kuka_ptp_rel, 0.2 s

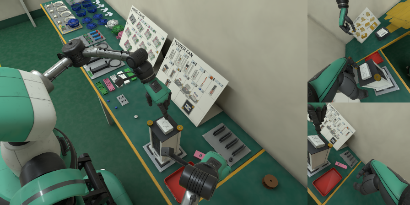R joints 76 89 -44 115 93 -76 13, 453 -356 332, 0 1 -100, 97 25 0, 5, tips 15 33 125, 15 61 126, 7 43 74, -10 40 66, -21 39 60. L joints 101 27 -76 93 101 -69 -14, 476 -59 308, 4 0 -100, -16 99 -1, 51, tips 15 -3 125, 15 -95 126, 6 -44 75, -10 -40 66, -22 -39 60. Torso joints 247. Base. Camera 214 -474 985, 31 53 -79, 84 -55 -4

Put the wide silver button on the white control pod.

R: PTP_REL {A1 -0.33, A2 0.19, A3 -0.30, A4 -0.02, A5 -0.01, A6 0.52, A7 -0.17}
L: PTP_REL {A1 0.27, A2 6.98, A3 -0.96, A4 6.72, A5 -2.91, A6 1.26, A7 7.91}
L: GRIP(35.8)
L: SET_thumb({thumb_x 0.6, thumb_y -8.6, thumb_z 0.3})
L: SET_index({index_x 0.0, index_y 8.0, index_z 0.5})
SET_torso({t1 2.0})
